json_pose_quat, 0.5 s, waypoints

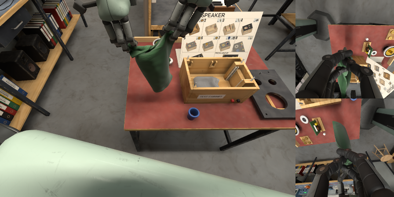R 478 28 1196, -5 31 -95, -98 -17 0, 0, tips 0 -4 143, 23 -11 141, 0 12 149, -23 -10 141. L 448 157 1159, 3 -16 -99, 98 17 0, 0, tips 0 2 143, 23 10 141, 0 -12 149, -23 6 141. Base. Camera 122 17 1404, 52 12 -85, 23 -97 0
{"right": {"position": [0.478, 0.028, 1.196], "rotation": [0.103, -0.756, 0.634, 0.123], "gripper": 0.000, "thumb": [0.000, -0.004, 0.143], "index": [0.023, -0.011, 0.141], "middle": [0.000, 0.012, 0.149], "ring": [-0.023, -0.010, 0.141]}, "left": {"position": [0.448, 0.157, 1.159], "rotation": [0.061, 0.641, 0.764, -0.051], "gripper": 0.000, "thumb": [0.000, 0.002, 0.143], "index": [0.023, 0.010, 0.141], "middle": [0.000, -0.012, 0.149], "ring": [-0.023, 0.006, 0.141]}, "base": [0.000, 0.000, 0.000]}

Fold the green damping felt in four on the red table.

{"right": {"thumb": [0.000, 0.012, 0.134], "index": [0.023, -0.011, 0.140], "middle": [0.000, -0.008, 0.141]}, "left": {"position": [0.449, 0.158, 1.159], "thumb": [0.000, 0.000, 0.140], "index": [0.023, -0.002, 0.144], "middle": [0.000, -0.004, 0.144], "ring": [-0.023, -0.005, 0.144]}, "base": [0.000, 0.000, -0.001]}
